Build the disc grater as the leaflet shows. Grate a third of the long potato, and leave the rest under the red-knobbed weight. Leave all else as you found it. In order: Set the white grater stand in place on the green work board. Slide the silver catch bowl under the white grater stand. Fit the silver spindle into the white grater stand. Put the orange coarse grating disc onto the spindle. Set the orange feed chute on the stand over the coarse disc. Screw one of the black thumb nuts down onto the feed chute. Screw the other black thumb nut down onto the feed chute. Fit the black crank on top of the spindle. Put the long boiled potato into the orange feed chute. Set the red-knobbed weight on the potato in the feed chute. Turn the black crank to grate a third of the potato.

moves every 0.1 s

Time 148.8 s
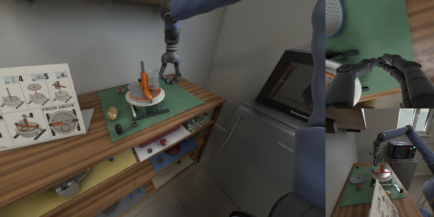C537 R509575415499600501598500518013t500482674i515517677m485519678e591466340

R511481442499476499500
R503481441499475499500
R496481441498475500500
R486482442498475500500e514497488
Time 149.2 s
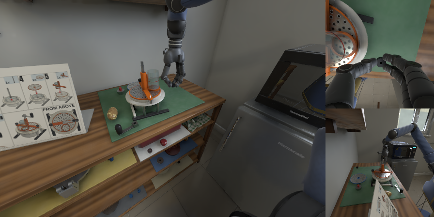C537 R511567390499600501585500552013t500482674i515517677m485519678e603459327

R477483444499475499500e505497493
R469484448499476499500e492490493
R463485451498477500500e484486493
R461489457498479500500
